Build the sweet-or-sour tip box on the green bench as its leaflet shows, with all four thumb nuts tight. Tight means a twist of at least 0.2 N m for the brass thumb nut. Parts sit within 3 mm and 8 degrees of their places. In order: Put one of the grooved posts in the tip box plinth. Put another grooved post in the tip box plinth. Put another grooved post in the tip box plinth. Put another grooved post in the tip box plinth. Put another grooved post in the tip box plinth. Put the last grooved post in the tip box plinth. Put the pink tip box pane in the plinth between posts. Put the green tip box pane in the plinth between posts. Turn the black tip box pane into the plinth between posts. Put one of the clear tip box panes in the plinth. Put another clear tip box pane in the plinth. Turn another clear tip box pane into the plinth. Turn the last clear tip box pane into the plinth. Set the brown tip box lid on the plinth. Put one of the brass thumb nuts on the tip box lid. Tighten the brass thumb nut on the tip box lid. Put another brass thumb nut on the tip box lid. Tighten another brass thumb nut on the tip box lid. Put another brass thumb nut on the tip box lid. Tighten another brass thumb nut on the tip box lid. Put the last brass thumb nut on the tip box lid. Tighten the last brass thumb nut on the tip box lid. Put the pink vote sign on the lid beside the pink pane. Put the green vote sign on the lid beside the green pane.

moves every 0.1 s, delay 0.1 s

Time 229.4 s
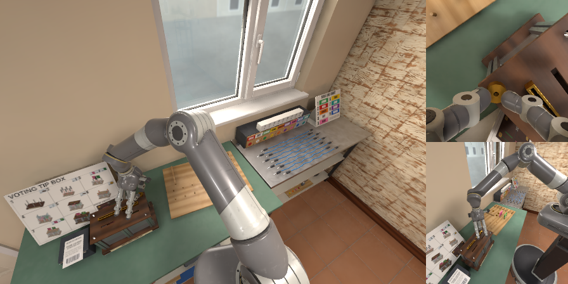C544 R408693358499600500469499405010t500481676i530625657m500515676r470625657e487570333

R501507502500550499500m500503503
R501507502501552499500e492498491
R502507501501552499500t500500499m500504504
R502507501500553499500t500501499
R502507501500554499500m500505504
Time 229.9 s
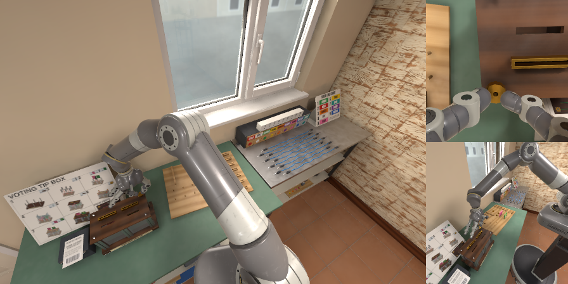C544 R407693358499600500402499481009t500481676i530625657m500514676r470625657e482567327

R502507501500554499500m500506505
R503507501500554499500m500507505
R503508501500554499500m500508505
R503508500499554499500
R503508500499554499500m500509505
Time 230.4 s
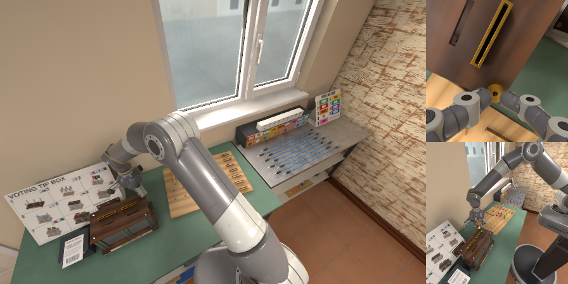C544 R407693358499600501426499568008t500482675i530625657m500513677r470625657e478565321

R502508500499554499500m500510504
R502508499499555499500m500511505
R502509499499556499500
R502509499499556499500m500512505
R502509499499557499500
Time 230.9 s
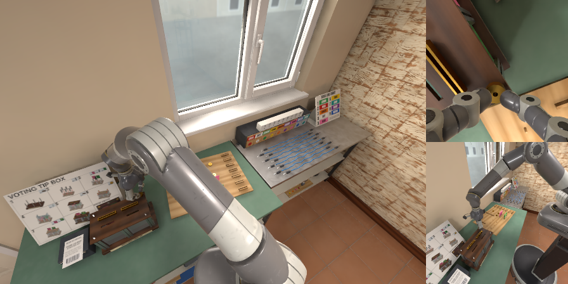C544 R407692359500600500523500597009t500482675i530625657m500514677r470625657e472564312

R502509499499557500500m500513505
R502509498500556500500
R501509498499556499500m500514505
R501509499499556500500
R501509499500557500500m500514505
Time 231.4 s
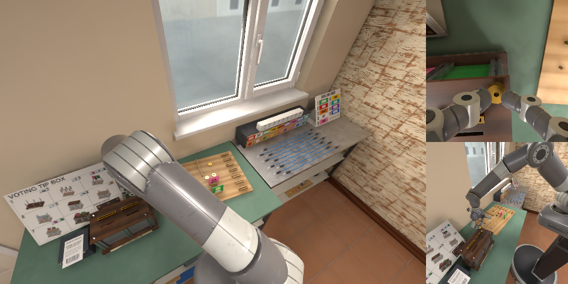C544 R408692359500600500597500524010t500482675i530625657m500515678r470625657e465565303

R501508499500549500500
R501504498499528500500
R501501499499501500500
R502500499500472500500m500513504
R501498500500452500500m500495498
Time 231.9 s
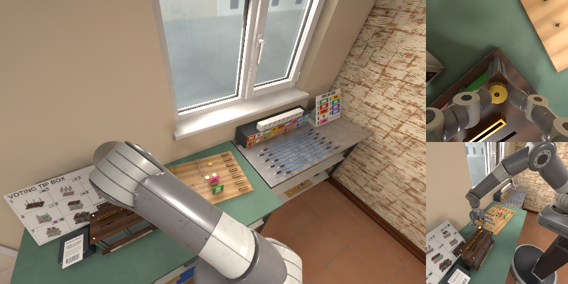C544 R408693358500600500598500479022t500482675i530625657m500527682r470625657e461567297

R501499500500445500500m500490496
R500500500500444500500m500490496
R500499500500444500500m500494498
R500499500499444500500
R500500500499445500500
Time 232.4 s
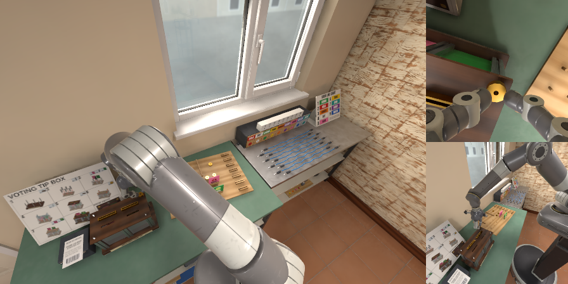C544 R408692358501600501566499575013t500482675i530625657m500518678r470625657e467564305

R500501500499445500500
R500500500500445500500
R501500500500445500500e514500519
R501500500499446500500
R501500501499447500500
